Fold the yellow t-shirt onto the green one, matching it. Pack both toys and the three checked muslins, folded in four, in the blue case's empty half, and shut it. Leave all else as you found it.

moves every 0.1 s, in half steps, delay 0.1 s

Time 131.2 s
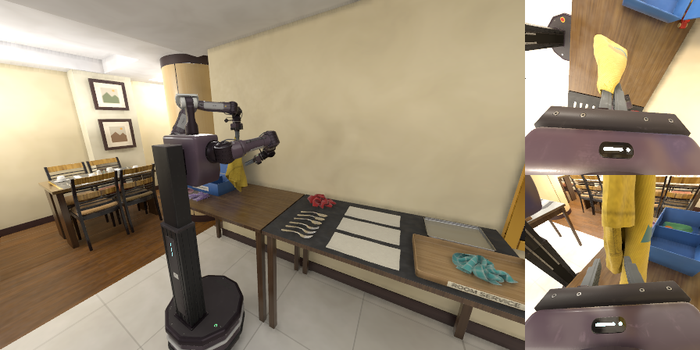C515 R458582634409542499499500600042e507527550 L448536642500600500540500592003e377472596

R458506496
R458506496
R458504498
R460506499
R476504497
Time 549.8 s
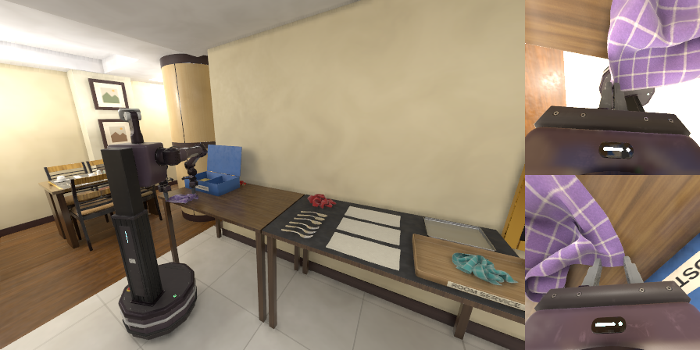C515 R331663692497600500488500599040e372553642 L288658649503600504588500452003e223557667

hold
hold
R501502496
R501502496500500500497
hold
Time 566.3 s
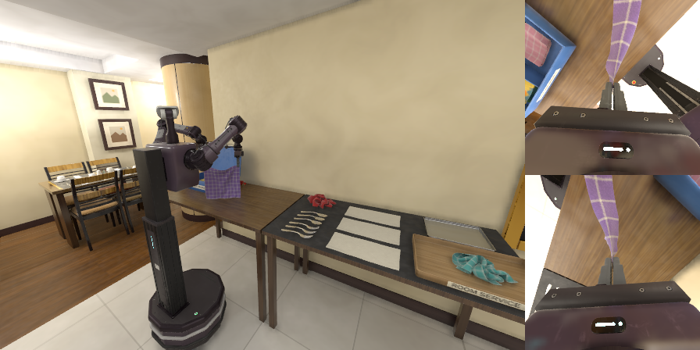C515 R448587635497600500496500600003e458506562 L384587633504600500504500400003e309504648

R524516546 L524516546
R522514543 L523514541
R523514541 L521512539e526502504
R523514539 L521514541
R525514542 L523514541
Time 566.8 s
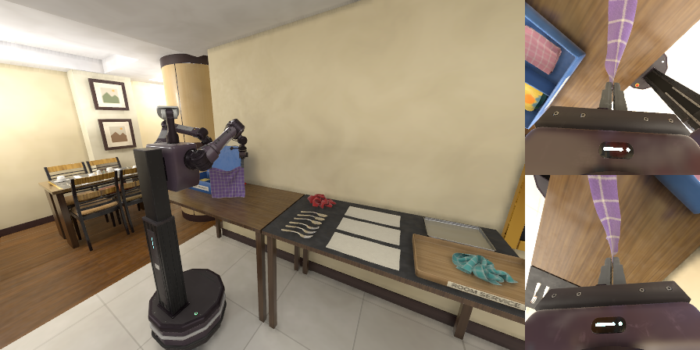C515 R456592649496600499496500600003e452511574 L391592646503600500504500400003e315505649

R524516544 L525514542
R523514541 L523514539
R513510522 L513510524
R501504504 L501506504
R499502494 L499502494
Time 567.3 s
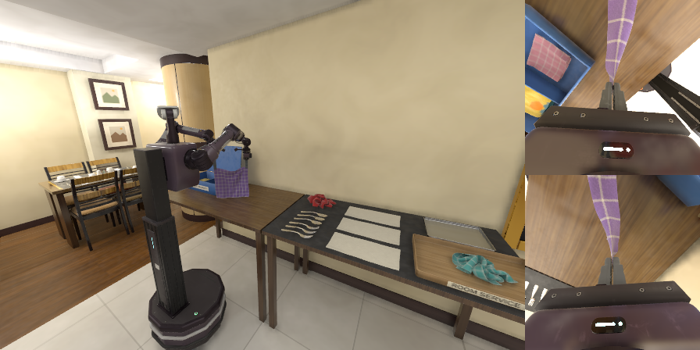C515 R461596659496600499495500600003e446517583 L396596656503600500504499400003e320508651

R499504492 L499502494
R502512488 L499510490
R500518484 L500518486
R501520480 L502518482
R501520476 L501520478
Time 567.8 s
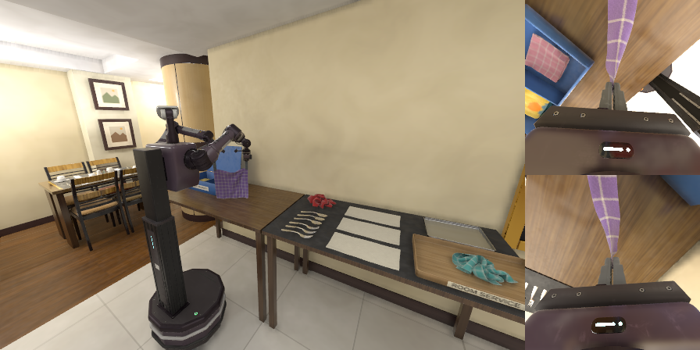C515 R461599657497600500496500600003e450517580 L396599654504600500504500400003e321509652

R499524464 L501526464e514506502
R499530451 L501530452
R503532446 L501532448
R503534446 L501536446
R501540450e530508472 L503538450
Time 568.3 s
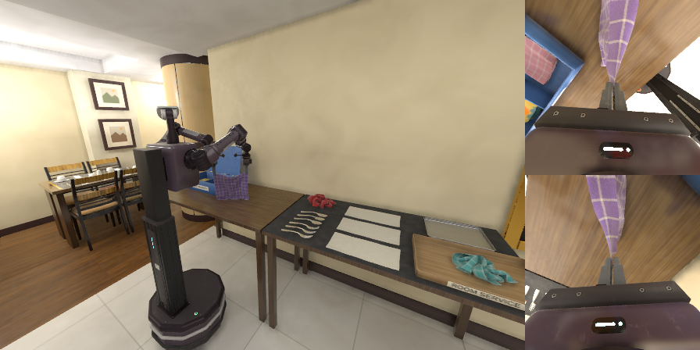C515 R462607645497600500496500600003e461518570 L396607643503600500504500400003e325512653

R500542454e532518474 L502542454
R500542454e536530475 L500544456
R501544452e532528474 L500544454
R502544454e526524475 L500542454
R502542454 L500540456
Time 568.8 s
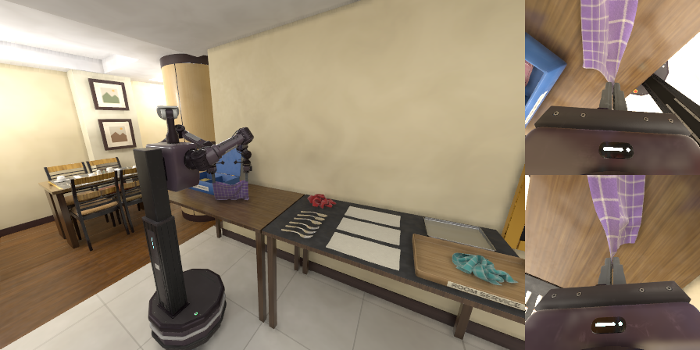C515 R462619633497600500496500600003e470523561 L397619630503600500504500400003e333517654

R500538458496500499500e520528485 L500538458498500500500
R499534464494500499500e517532492 L501536462494500499500
R499534466494500499500 L501536466494500499500
R499534466494500499500 L498534467494500499500
R501534466494500499500 L499534466494500499500
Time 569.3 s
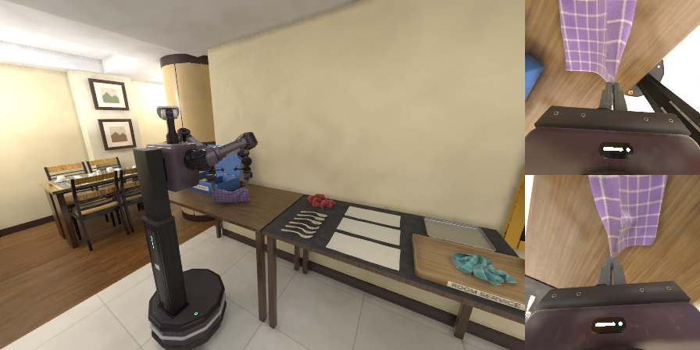C515 R463630622497600496495504600003e475530557 L398630619503600497504497400003e341524655

R501532466494500499500 L498532467494500499500e520522501
R499518478 L499518480
L499504492
hold
hold
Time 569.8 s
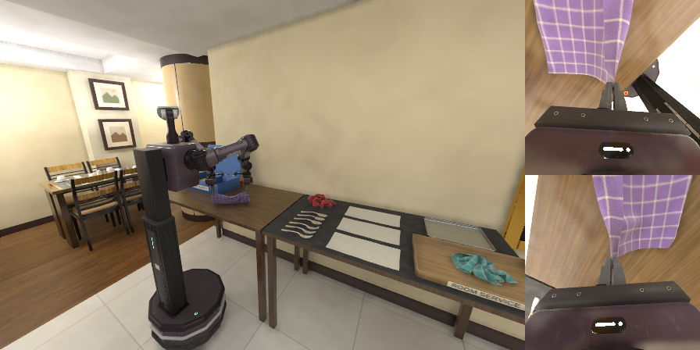C515 R463636616497600493495507600003e476532556 L398636614504600494504493400003e344527655

R496498499
hold
L498498502
L497498504
hold
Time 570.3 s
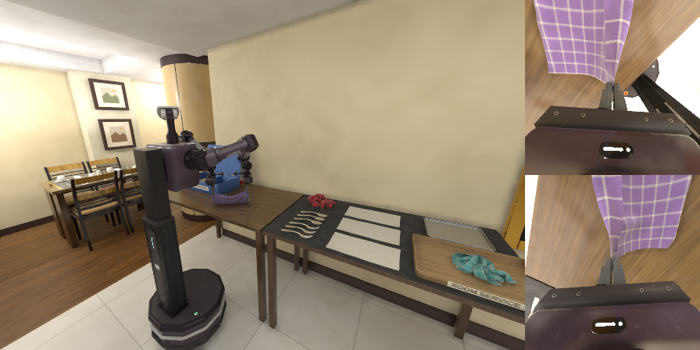C515 R463636617497600493495507600003e476532556 L398636614504600493504493400003e343527655

hold
L498500500
hold
R500498486 L498498486498500500500
R501496464498502500500 L499496464496500499500
R501494448496500499500 L501496448496500499500
R500494443494500501500 L502496442496500499500
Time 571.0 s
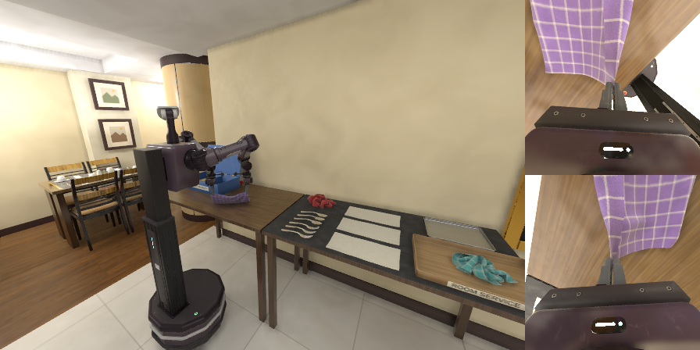C515 R464635612497600492496508600003e478531551 L398635610504600492504491400003e346528654

R500496456 L500496456
R499498480498500500500 L496498481498500500500
hold
hold
L498498500
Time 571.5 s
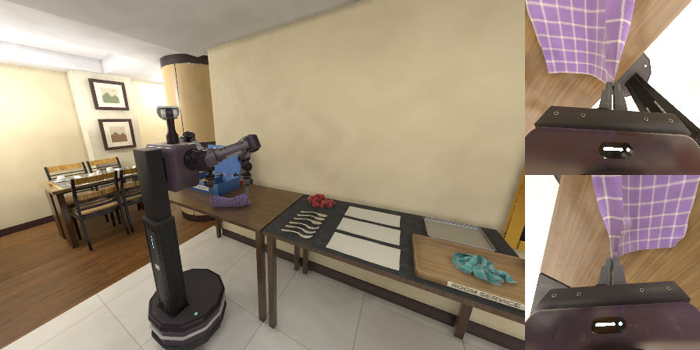C515 R464635604497599489496510599003e479531547 L398635602504599490504490401003e348529653

hold
hold
R500498500 L499498496
hold
L498500500
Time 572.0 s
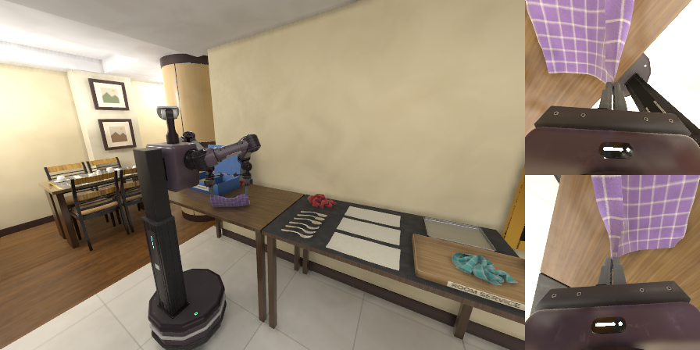C515 R464635604497599489496510599003e479531547 L399635602504599490504489401003e349529653

L498500500
hold
R497500504 L498500502
R501504524504500501500 L497506524504500501500e496496501
R502510545508500499500 L496512546508500501500e492492503
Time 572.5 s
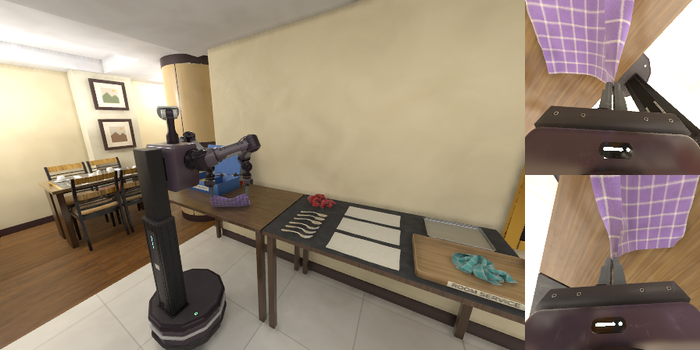C515 R464636607496600491496509599003e479532549 L399636604504600491504491401003e348529653

R499512550506500499500 L495512550506500499500e487496504
R496512546504500501500e493526535 L496512546506500499500
R494510544506500501500e494528531 L496510546
R496512542506500499500 L496510542504500501500
R496516542506500499500 L494516542506500501500
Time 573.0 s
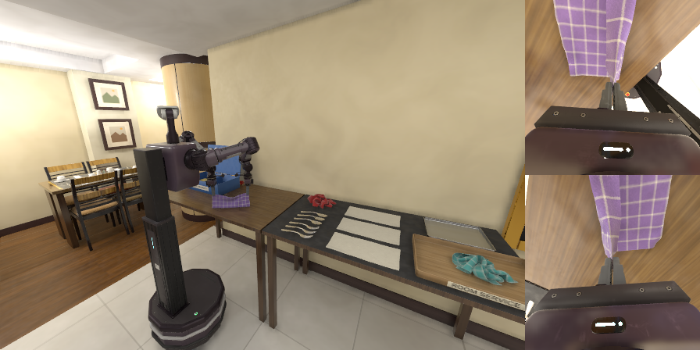C515 R465639620497600496496504600003e477536557 L398639617504600496504496400003e345528655

R495522540504500501500 L494524542506500501500
R494524542504500501500 L496526542504500499500
R494526542506500499500 L496526542504500499500
R495528536 L495530534
R496530528 L494532527502500500500
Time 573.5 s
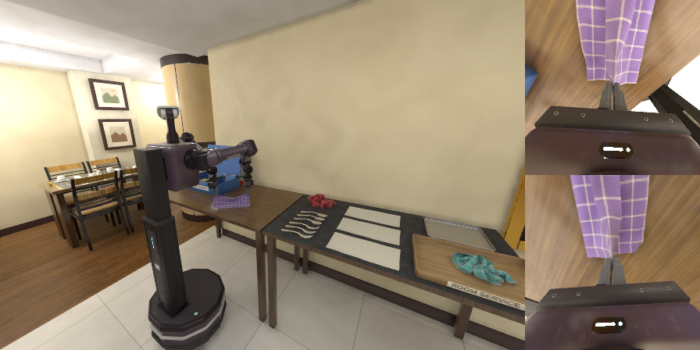C515 R464647632497600500495500600003e473542566 L398647629504600500504499400003e343532657

R496534526 L496534528
R497534524 L496534526e504518503
R498530518 L498530518
R499524510 L497524510
R499522506 L497524506
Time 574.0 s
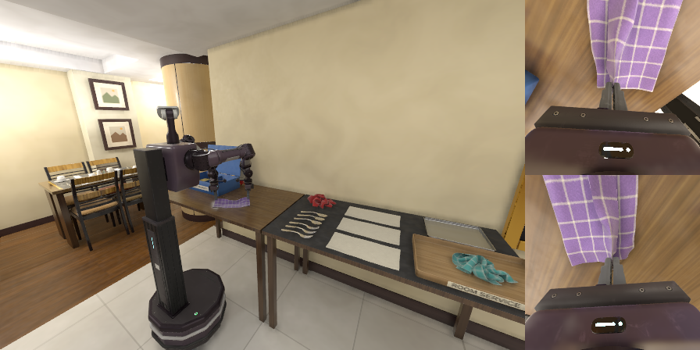C515 R464656638497600500495500600003e469548573 L397656635503600500504500400003e344537658

R499522504 L499522506e499526506
R497512504 L499512504
L498502502
hold
R500498498
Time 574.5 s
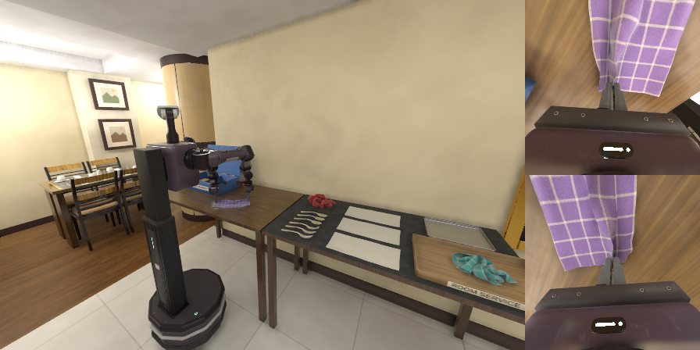C515 R463659639497600500495500600003e468550574 L397659636503600500504500400003e343541659

R500498498
hold
hold
L498500500
hold
L498500500
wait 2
R499504496 L498504498
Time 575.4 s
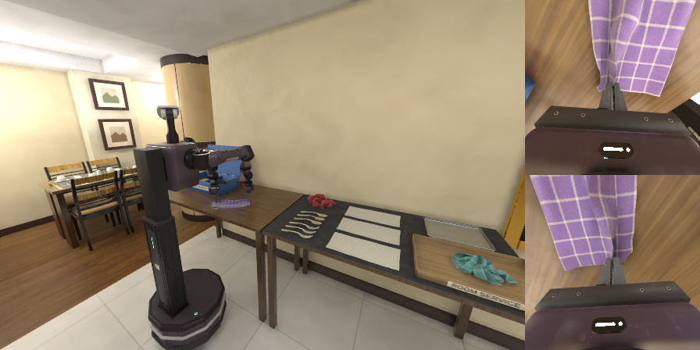C515 R464659639497600500495500600003e468550574 L397659636503600500504500400003e343541659

R499512494 L499512496e497522504
R499514494 L499514494e495530505
R497514494 L499512494e497526504
R497508495 L501506496
hold
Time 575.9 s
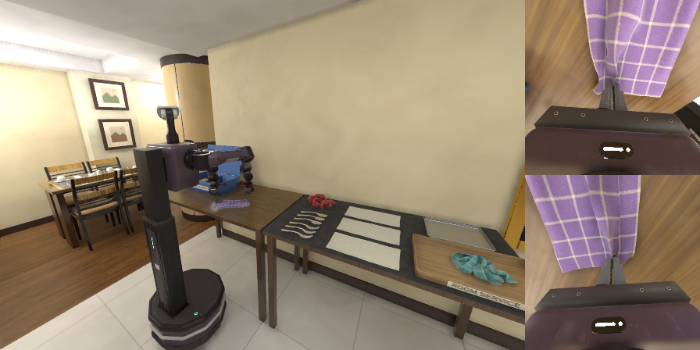C515 R464662638497600500495500600003e468552574 L397663635503600500504500400003e343546659

hold
L498500500
R498502498500500500509 L498500500500500500509
hold
hold
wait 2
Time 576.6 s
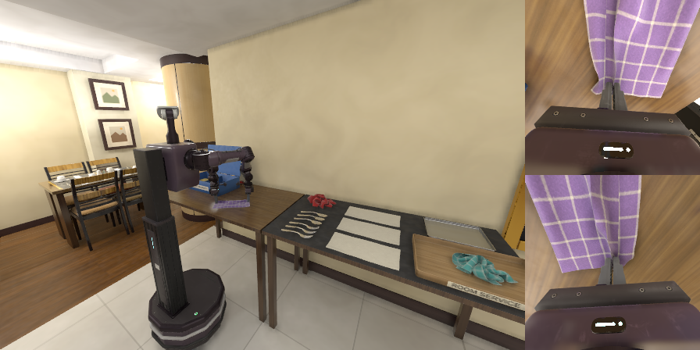C515 R464663638497600500495500600012e468552574 L397663635503600500504500400011e343546659

R498498498
R498498498500500500508 L498498500500500500508
R498498502 L497498504
R499498508500500500507 L499498508500500500507e494512503
R497498510 L499500510
